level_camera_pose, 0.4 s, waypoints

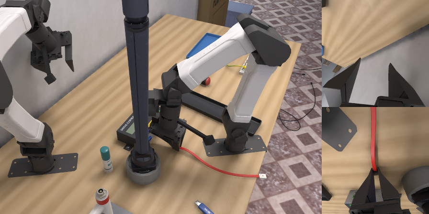R 54 693 584, -7 99 10, -42 7 -91, 13. L -329 530 771, 9 87 49, -99 14 -8, 75. Camera 708, 0 67 75, 100 0 0
R514673396493599510458507409013 L418632443509587549401514492075

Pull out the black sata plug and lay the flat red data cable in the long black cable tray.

R514673396493599510458507409003
